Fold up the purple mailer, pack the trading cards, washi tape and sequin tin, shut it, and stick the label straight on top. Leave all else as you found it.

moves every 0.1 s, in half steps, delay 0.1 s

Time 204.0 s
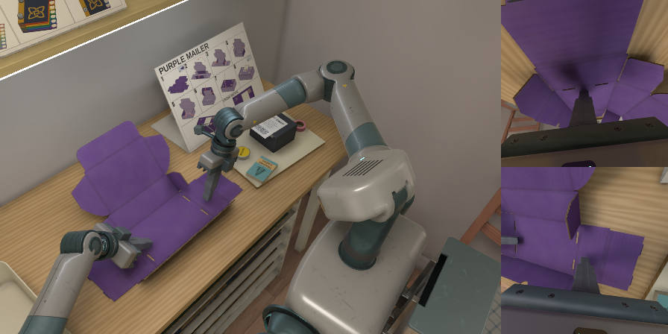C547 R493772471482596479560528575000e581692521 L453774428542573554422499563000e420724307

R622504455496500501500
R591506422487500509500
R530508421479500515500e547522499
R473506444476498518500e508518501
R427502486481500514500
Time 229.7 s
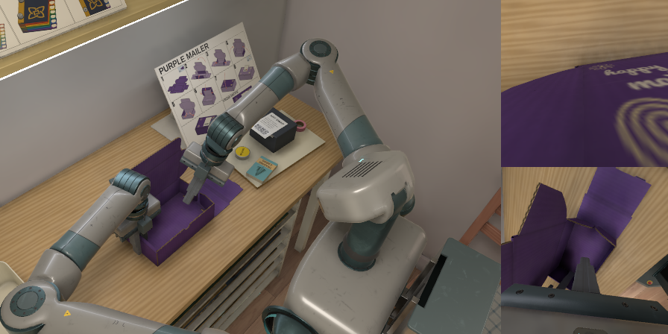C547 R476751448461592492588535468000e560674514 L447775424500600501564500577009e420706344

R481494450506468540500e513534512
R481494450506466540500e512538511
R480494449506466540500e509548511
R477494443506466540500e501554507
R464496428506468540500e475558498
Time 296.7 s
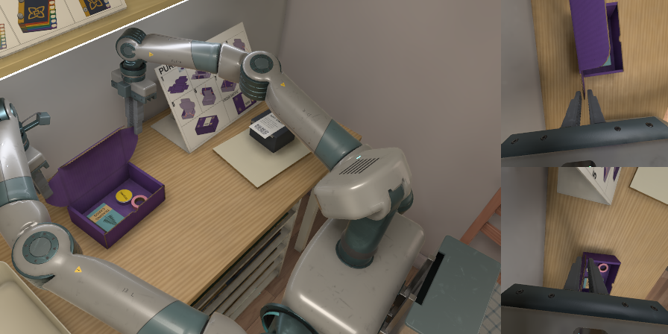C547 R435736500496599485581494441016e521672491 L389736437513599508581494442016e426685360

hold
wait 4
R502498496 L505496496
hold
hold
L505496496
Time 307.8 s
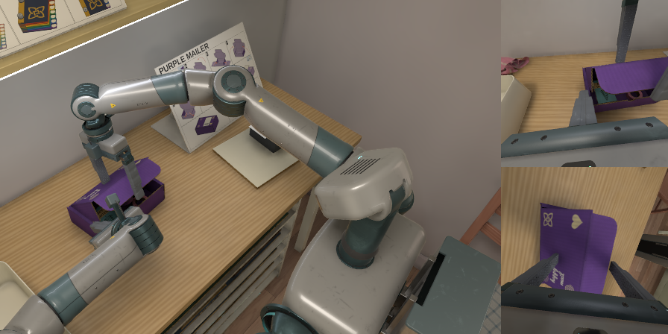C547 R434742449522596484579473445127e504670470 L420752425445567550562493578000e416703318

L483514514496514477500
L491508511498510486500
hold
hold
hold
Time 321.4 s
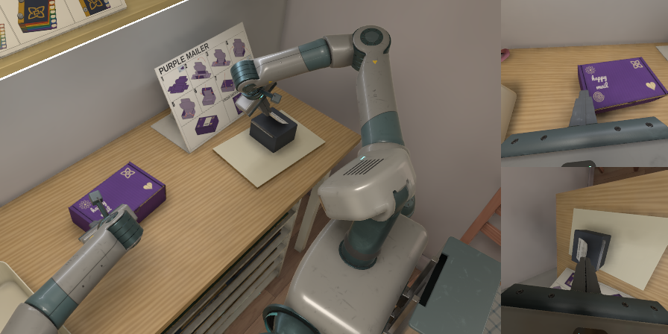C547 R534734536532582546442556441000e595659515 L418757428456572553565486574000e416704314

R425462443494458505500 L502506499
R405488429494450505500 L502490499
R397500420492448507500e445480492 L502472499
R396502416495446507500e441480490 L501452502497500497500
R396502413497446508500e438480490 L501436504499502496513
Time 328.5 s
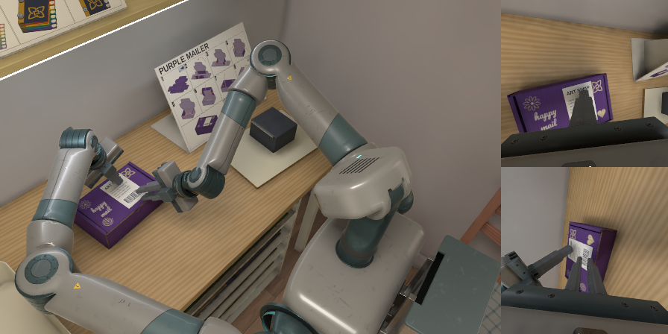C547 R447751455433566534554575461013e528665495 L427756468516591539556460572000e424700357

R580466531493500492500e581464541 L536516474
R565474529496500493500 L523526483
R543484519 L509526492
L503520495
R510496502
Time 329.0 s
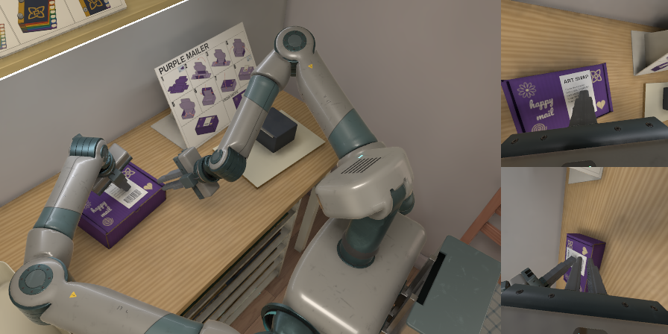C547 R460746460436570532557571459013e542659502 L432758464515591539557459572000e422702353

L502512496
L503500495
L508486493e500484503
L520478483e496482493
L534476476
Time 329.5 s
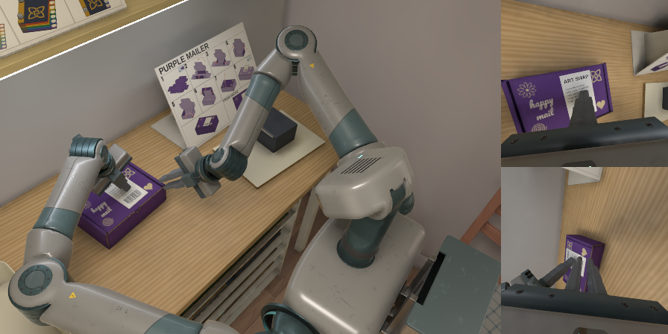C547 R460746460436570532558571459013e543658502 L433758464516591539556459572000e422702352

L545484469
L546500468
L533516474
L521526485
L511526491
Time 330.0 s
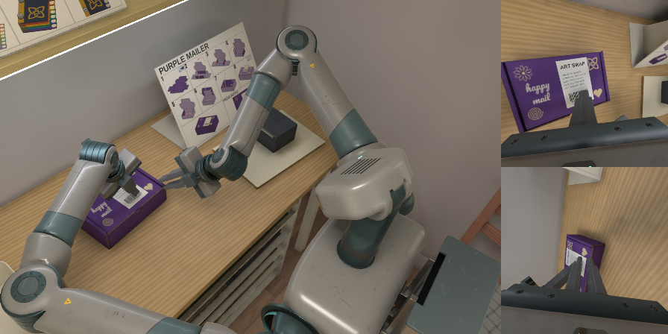C547 R460746460436570532558571459013e543658502 L440757458515591539557460572000e421701348

L505520496
L505516496
hold
hold
R508496509500500500540 L503492495
R516490518500500500540 L501472492
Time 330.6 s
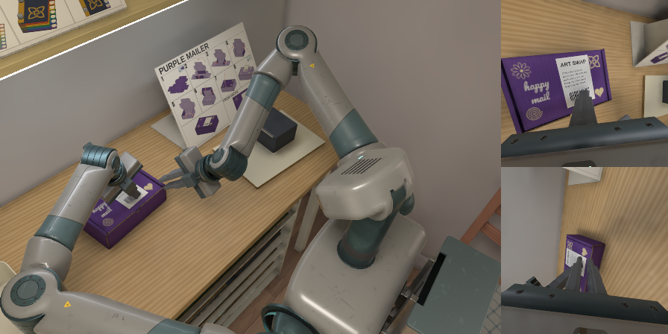C547 R460746460436570532558571459013e543658502 L440758458515591540556459572000e421702347

R526484533500500500540 L492452470
R534480542500500500536 L480438446e486464456
R542476551 L468434417
R544474557e588490532 L459440398500500500540
R546474563e597490533 L455442386500500500540
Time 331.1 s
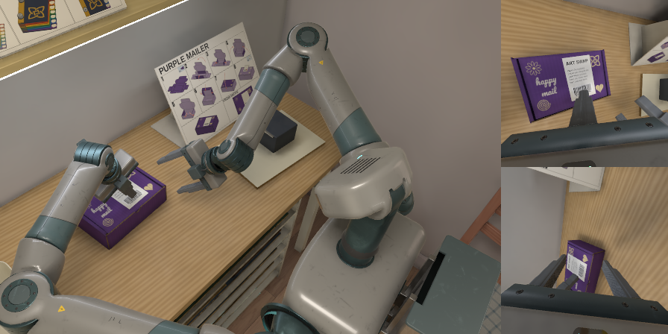C547 R466743467436570532558571459090e555657507 L437750450515591539557460572000e418696338

R546472563e599492529 L452442383499500498540
R545476559e596498528 L453442382499502498540
R540478553e586514526 L455444386499502498538
R532482544e572524525 L460452402
R526486533e555528521 L469462421
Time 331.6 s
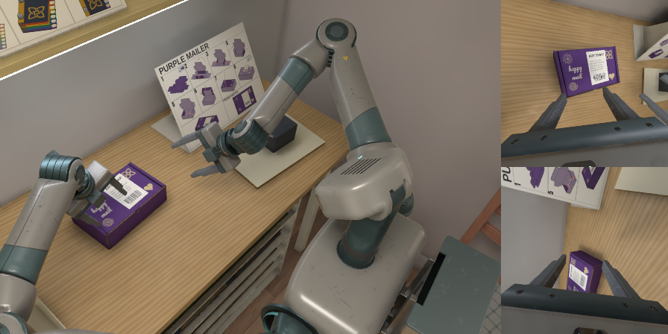C547 R473739478436570532558571459090e570656512 L429740431516591539557459572090e416693320

R515490521 L481474450
R509494511
hold
R503498500
hold
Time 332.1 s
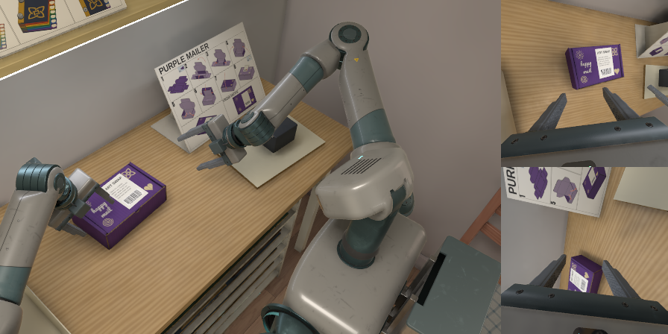C547 R476737482436570532558571459090e578660514 L424735421516591539557459572090e416691311

hold
hold
hold
L500498497
hold
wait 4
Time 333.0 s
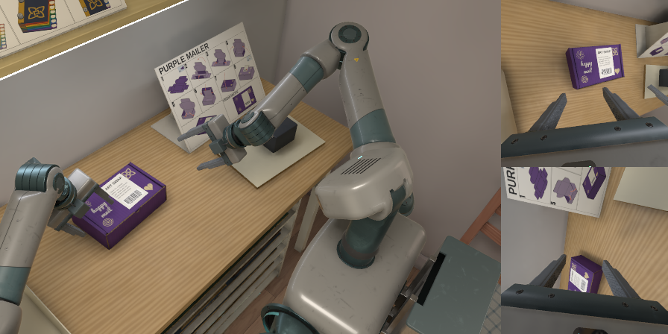C547 R476737482437570532558571459090e578660514 L424735420516591538557460572090e416691311

hold
hold
hold
hold
hold
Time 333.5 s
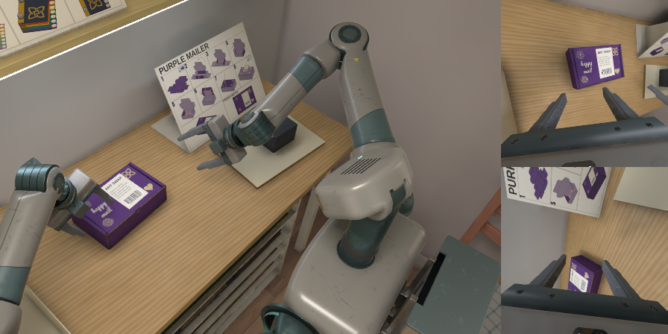C547 R476737482437570532558571459090e578660514 L424735420516591538557460572090e416691311

done
